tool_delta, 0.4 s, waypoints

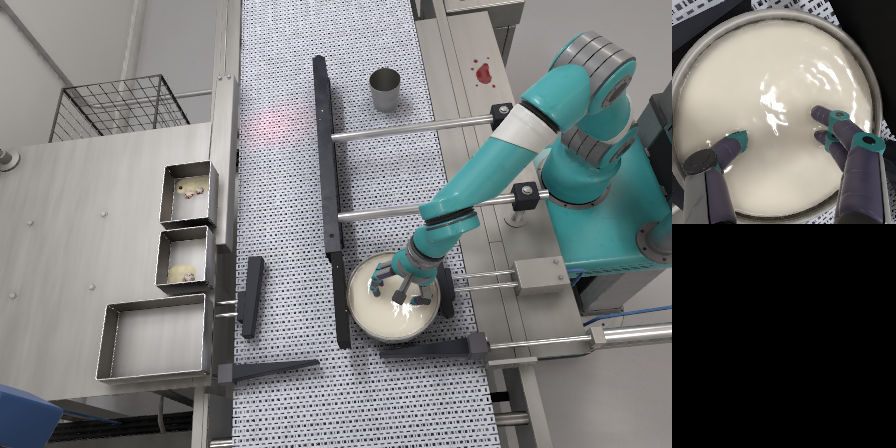R 7 860 299, -36 91 -20, -86 -24 46, 45, tips 0 -30 122, 10 29 123, -10 29 123. Camera 903, -10 88 46, 99 11 0

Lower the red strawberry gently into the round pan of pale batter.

R506504483500500500501t500500500i500500500
